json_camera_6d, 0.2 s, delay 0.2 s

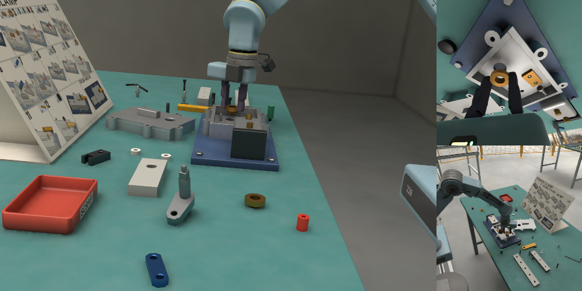R 45 -89 1102, -7 95 30, 84 22 -49, 30. Base. Camera 317, 8 -95 -31
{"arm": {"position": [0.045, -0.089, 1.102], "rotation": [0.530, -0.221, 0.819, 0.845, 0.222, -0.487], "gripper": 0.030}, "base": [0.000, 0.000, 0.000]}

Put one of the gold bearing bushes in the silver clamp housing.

{"arm": {"position": [0.044, -0.079, 1.109], "rotation": [0.530, -0.223, 0.818, 0.845, 0.227, -0.485], "gripper": 0.021}, "base": [0.000, 0.000, 0.000]}
